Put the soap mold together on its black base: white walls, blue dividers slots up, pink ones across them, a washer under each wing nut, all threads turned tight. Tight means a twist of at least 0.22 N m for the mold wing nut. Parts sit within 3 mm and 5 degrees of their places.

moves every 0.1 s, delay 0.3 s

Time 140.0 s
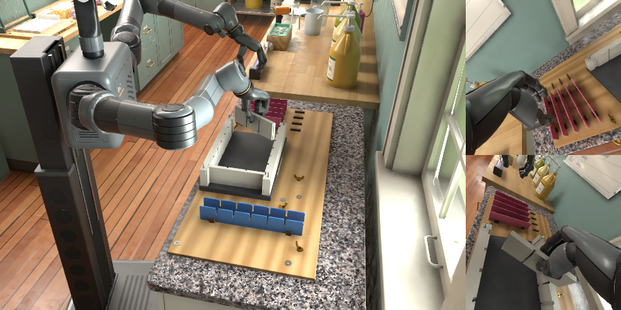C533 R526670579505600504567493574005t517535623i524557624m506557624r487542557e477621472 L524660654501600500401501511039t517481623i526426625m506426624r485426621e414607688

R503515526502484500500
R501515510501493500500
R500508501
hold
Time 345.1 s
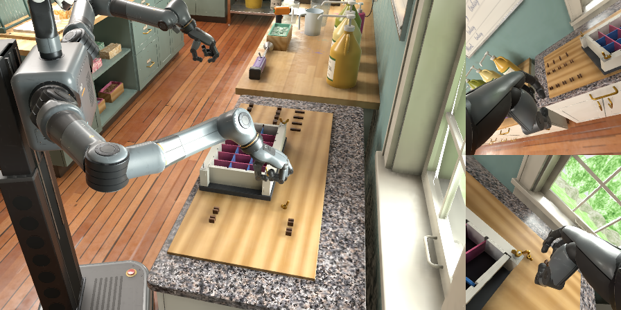C533 R537685509501600501600499490011t517527608i526566609m506543574r487540566e440637453 L480660668500600500400500496009t517471608i525436609m506456575r487460567e367610686

R508511500t500496500i500504500
R515523500
R519534501500499500500
R519537501
R512532501500499500500
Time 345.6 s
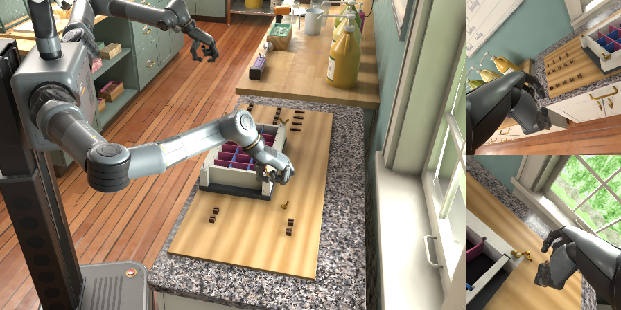C533 R539688509501600501600499490014t517525608i526568609m506543574r487540566e440637454 L480659668500600500400500496009t517471608i525436609m506456575r487460567e367610686

R505523500
R501512500
hold
hold
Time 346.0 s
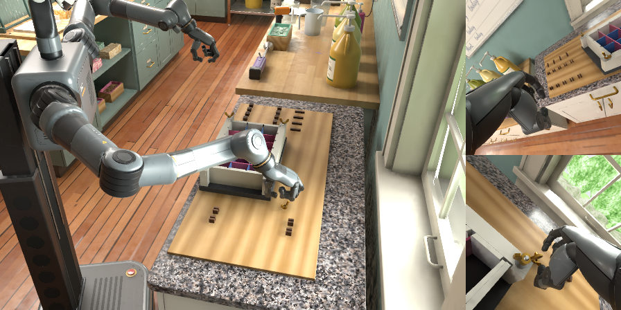C533 R545702509500600501600500492017t517523608i526570609m506543574r487540566e445645459 L480660668500600500400500496009t517471608i525436609m506456575r487460567e367610686

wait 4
R500501500
R502502499
R503503499
R503503499
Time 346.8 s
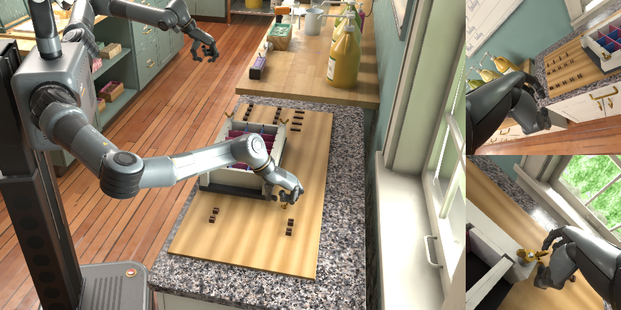C533 R546704509501600501600499492017t517523608i526570609m506543574r487540566e445647460 L480660668500600500400500496009t517471608i525436609m506456575r487460567e367610686

R503504499
R503504499
R502504500
R501504500
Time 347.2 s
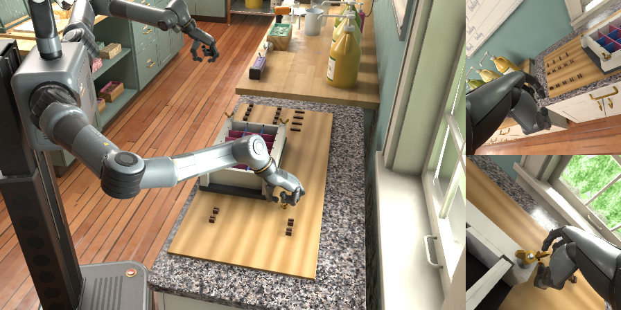C533 R547705509501600501600499492017t517523608i526570609m506543574r487540566e445647461 L480660668500600500400500496009t517471608i525436609m506456575r487460567e367610686

R500505500
R500506500
R500506500
R499505500
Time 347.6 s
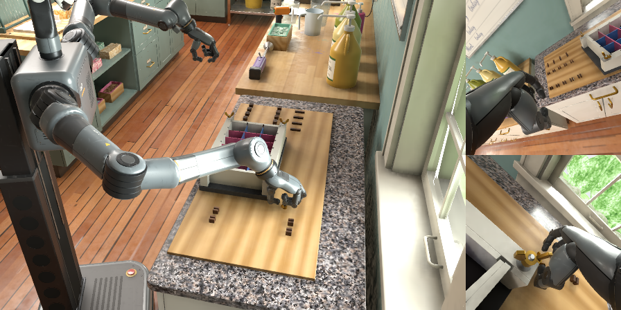C533 R548707509501600501600499492017t517523608i526570609m506543574r487540566e446648462 L480660668500600500400500496009t517471608i525436609m506456575r487460567e367610686

R499505500
R500505500
R500505500e500499500
R500505500
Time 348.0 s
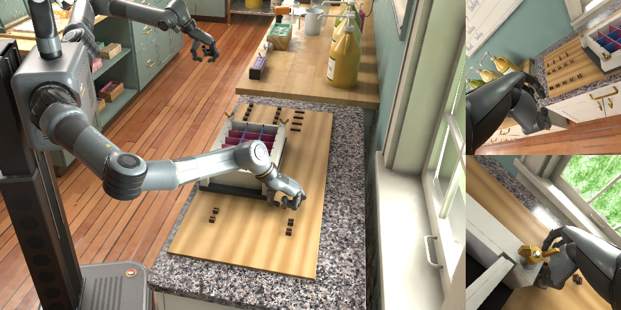C533 R548709509501600501600499492017t517523608i526570609m506543574r487540566e446649462 L480660668500600500400500496009t517471608i525436609m506456575r487460567e367610686

R500500500
hold
hold
hold
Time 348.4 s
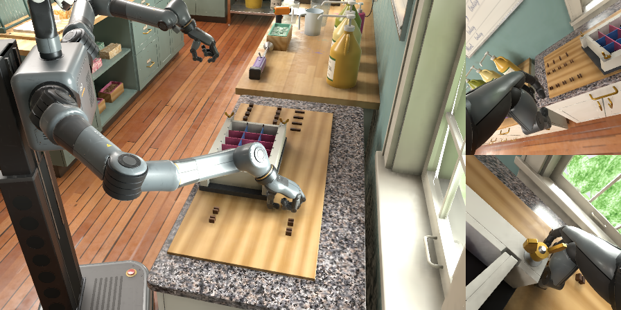C533 R548711509501600501600499492017t517523607i526570609m506543574r487540566e446649462 L480660668500600500400500496009t517471608i525436609m506456575r487460567e367610686

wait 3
R500502499
R500504499
R500500500
hold
hold
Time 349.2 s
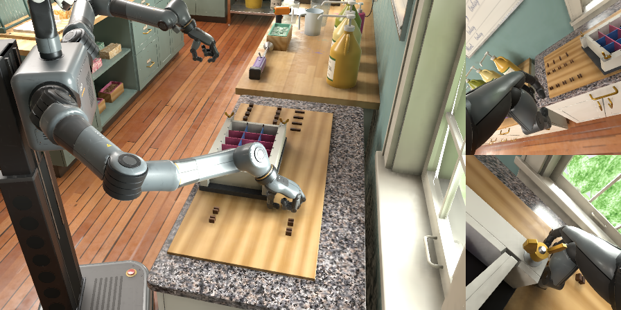C533 R548711509501600501600499492017t517523607i526570609m506543574r487540566e446649462 L480660668500600500400500496009t517471608i525436609m506456575r487460567e367610686

hold
hold
hold
hold
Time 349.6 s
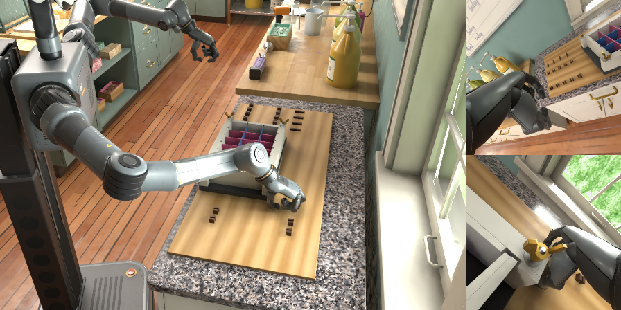C533 R548711509501600501600499492017t517523608i526570609m506543574r487540566e446649462 L480660668500600500400500496009t517471608i525436609m506456575r487460567e367610686

R500502499
R500504499
R500500500
hold
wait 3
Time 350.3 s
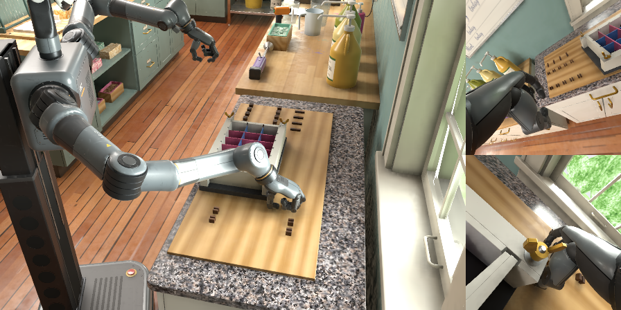C533 R547711509501600501600499492017t518523608i526570609m506543574r487540566e446650462 L480660668500600500400500496009t517471608i525436609m506456575r487460567e367610686

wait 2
R500502499
R500504499
R500505500
R500500500
Ri500500501
hold
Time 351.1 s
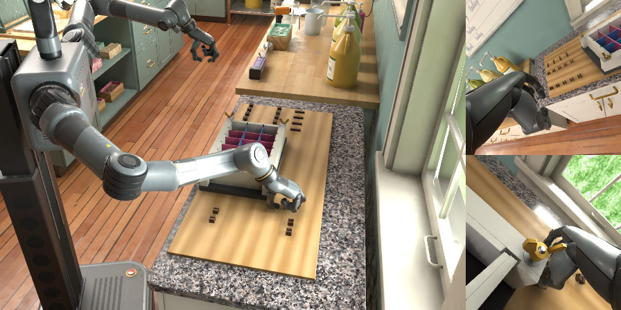C533 R548711509501600501600499492017t518523607i526570609m506543574r487540566e446650462 L480660668500600500400500496009t517471608i525436609m506456575r487460567e367610686

hold
hold
hold
Rt500505500i500495500
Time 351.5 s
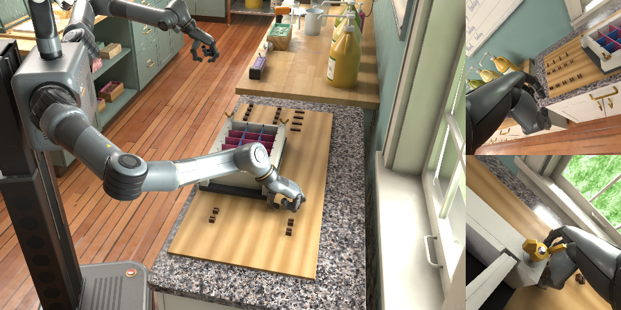C533 R548711509501600501600499492017t517523608i526569609m506543574r487540566e446650462 L480660668500600500400500496009t517471608i525436609m506456575r487460567e367610686

hold
Ri500495500
Ri500495500
Rt500501500i500495500
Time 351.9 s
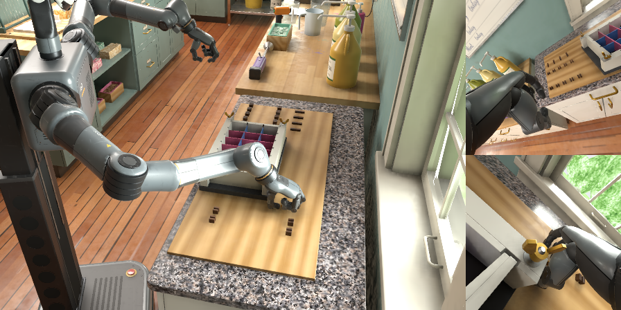C533 R548711509501600501600499492014t517525608i526567609m506543574r487540566e446650462 L480660668500600500400500496009t517471608i525436609m506456575r487460567e367610686

R500501500500499500500t500502500i500495500
Rt500503500i500495500
Rt500503500i500495500
Rt500503500i500495500
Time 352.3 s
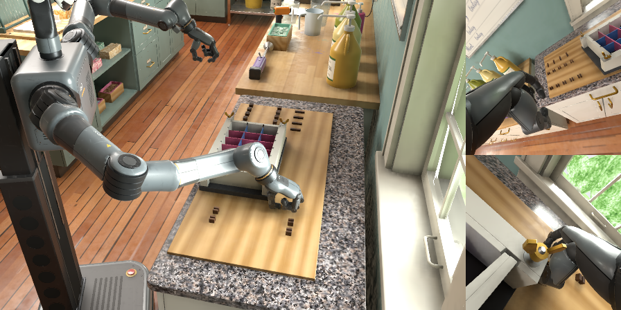C533 R548711509501600501600499492007t518528608i525561609m506543574r487540566e446650462 L480660668500600500400500496009t517471608i525436609m506456575r487460567e367610686

R500502499t500499500i500499500
Rt500501499i500498498m500500499
Rt501504498i500497497m500500497r500500497
R499501499i500496498
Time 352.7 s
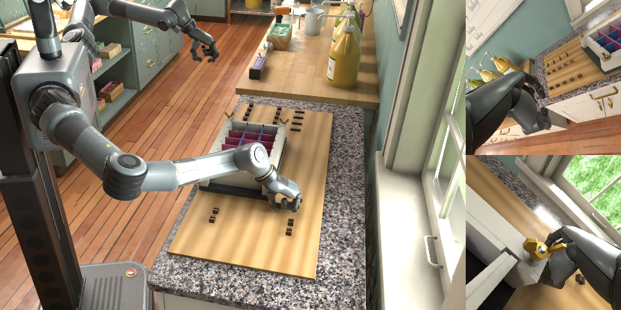C533 R548711509501600501600499492003t517530608i525556609m506543574r487540566e446650462 L480660668500600500400500496009t517471608i525436609m506456575r487460567e367610686

Rt500505499i499495499m500500497r500500497
R500500500m500500497r500500497
Rt501505499i500495498m500500497r500500497
Rt501506499m500500497r500500497
